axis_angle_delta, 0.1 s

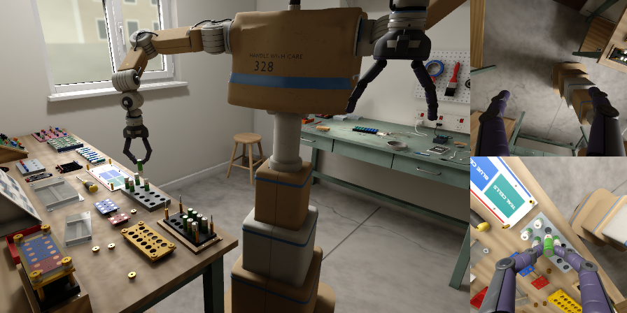R 225 -521 936, 1 0 -100, -47 88 0, 12, tips 0 -15 145, 0 14 146. L 361 303 1243, 0 0 -100, 0 -100 0, 126, tips 0 75 146, 0 -74 147. Base. Camera 1022 276 1371, -84 -40 -36, -43 90 0

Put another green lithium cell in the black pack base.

right position: 1.4 2.7 3.3; rotation: -0.01 0.12 0.99 6.3; gripper: 0.0; thumb: 0.0 1.4 -0.6; index: 0.0 -2.2 -1.0
left position: 0.0 0.0 0.0; rotation: -1.00 0.04 0.01 0.1
base: 0.0 0.0 0.0
